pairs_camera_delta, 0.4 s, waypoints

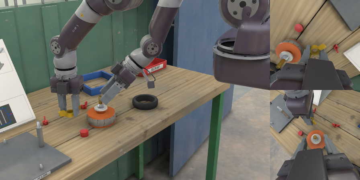R -99 18 1049, -67 71 22, -10 -38 92, 60. L -215 70 1043, 1 93 38, -98 -6 17, 33. Base. Camera 1312, -1 -92 -38

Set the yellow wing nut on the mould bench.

R: position x=+0 y=+0 z=+0 | L: position x=-4 y=+34 z=+13 rotation rx=+0.1 ry=-6.5 rz=-2.2 grip=-10 | base forward=+0 left=+0 turn_left=+0.0
